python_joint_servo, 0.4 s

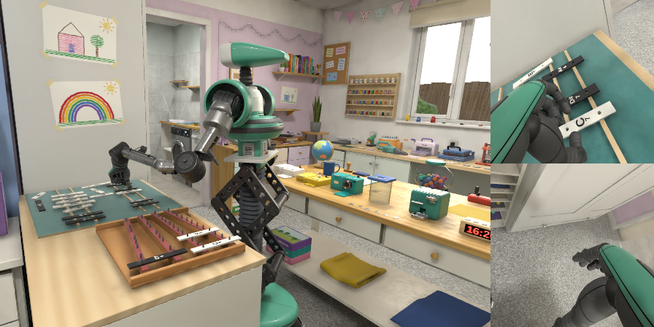R joints -15 8 0 138 0 -97 0, 316 -242 64, -24 -14 -96, 97 1 -24, 96, tips 15 -12 123, 21 106 124, 4 106 125, -13 107 122, -28 104 102. L joints 12 38 -5 95 65 -70 -25, 475 271 41, -11 -17 -98, -83 55 0, 16, tips 17 -25 106, 17 -69 107, 6 -43 74, -10 -40 66, -21 -39 59. Torso joints 321. Base. Camera -434 1375 442, 30 -93 -20, -95 -31 3
right.servo_j([-0.259, 0.136, 0.002, 2.417, -0.002, -1.701, -0.008])
right.gripper.move(0.096)
right.move_thumb(0.015, -0.012, 0.123)
right.move_index(0.021, 0.106, 0.124)
right.move_middle(0.004, 0.106, 0.125)
right.move_ring(-0.013, 0.107, 0.122)
right.move_little(-0.028, 0.104, 0.102)
left.servo_j([0.211, 0.658, -0.095, 1.651, 1.132, -1.229, -0.433])
left.gripper.move(0.016)
left.move_thumb(0.017, -0.025, 0.106)
left.move_index(0.017, -0.069, 0.107)
left.move_middle(0.006, -0.043, 0.074)
left.move_ring(-0.010, -0.040, 0.066)
left.move_little(-0.021, -0.039, 0.059)
torso.move(0.321)
base.move(0.000, 0.000, 0.000)

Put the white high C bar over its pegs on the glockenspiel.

left.servo_j([0.197, 0.642, -0.109, 1.656, 1.102, -1.197, -0.423])
left.move_middle(0.006, -0.043, 0.073)
